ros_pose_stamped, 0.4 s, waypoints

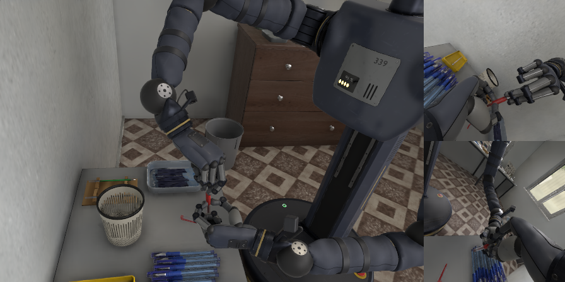R 516 -50 799, 3 20 -98, -46 87 17, 1, tips 15 38 124, 24 51 125, 6 56 125, -10 40 65, -21 39 59. L 518 -48 755, -12 -99 7, -99 13 8, 0, tips 18 -35 106, 19 -55 108, 6 -44 64, -10 -42 58, -21 -41 52. Camera 827 316 1263, -52 -63 -58, -81 58 10
right_pose: {position: {x: 0.5157, y: -0.0497, z: 0.7985}, orientation: {x: -0.236, y: 0.966, z: 0.095, w: 0.037}}
right_gripper: {position: 0.0007}
right_thumb: {thumb_x: 0.0152, thumb_y: 0.0380, thumb_z: 0.1242}
right_index: {index_x: 0.0235, index_y: 0.0513, index_z: 0.1255}
right_middle: {middle_x: 0.0062, middle_y: 0.0560, middle_z: 0.1250}
right_ring: {ring_x: -0.0097, ring_y: 0.0402, ring_z: 0.0650}
right_little: {little_x: -0.0213, little_y: 0.0389, little_z: 0.0590}
left_pose: {position: {x: 0.5177, y: -0.0476, z: 0.7555}, orientation: {x: 0.471, y: -0.491, z: 0.464, w: 0.567}}
left_gripper: {position: 0.0000}
left_thumb: {thumb_x: 0.0178, thumb_y: -0.0346, thumb_z: 0.1062}
left_index: {index_x: 0.0190, index_y: -0.0548, index_z: 0.1082}
left_middle: {middle_x: 0.0064, middle_y: -0.0442, middle_z: 0.0644}
left_ring: {ring_x: -0.0100, ring_y: -0.0420, ring_z: 0.0576}
left_little: {little_x: -0.0213, little_y: -0.0408, little_z: 0.0522}

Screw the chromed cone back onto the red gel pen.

right_pose: {position: {x: 0.5149, y: -0.0493, z: 0.7982}, orientation: {x: -0.064, y: 0.993, z: 0.101, w: 0.021}}
right_gripper: {position: 0.0000}
right_thumb: {thumb_x: 0.0152, thumb_y: 0.0433, thumb_z: 0.1231}
right_index: {index_x: 0.0236, index_y: 0.0476, index_z: 0.1250}
right_middle: {middle_x: 0.0063, middle_y: 0.0524, middle_z: 0.1239}
right_ring: {ring_x: -0.0097, ring_y: 0.0398, ring_z: 0.0607}
right_little: {little_x: -0.0203, little_y: 0.0399, little_z: 0.0547}
left_pose: {position: {x: 0.5177, y: -0.0475, z: 0.7555}, orientation: {x: 0.471, y: -0.491, z: 0.464, w: 0.567}}
left_gripper: {position: 0.0004}
left_thumb: {thumb_x: 0.0186, thumb_y: -0.0387, thumb_z: 0.1052}
left_index: {index_x: 0.0197, index_y: -0.0509, index_z: 0.1061}
left_middle: {middle_x: 0.0064, middle_y: -0.0441, middle_z: 0.0647}
left_ring: {ring_x: -0.0101, ring_y: -0.0421, ring_z: 0.0575}
left_little: {little_x: -0.0217, little_y: -0.0409, little_z: 0.0524}
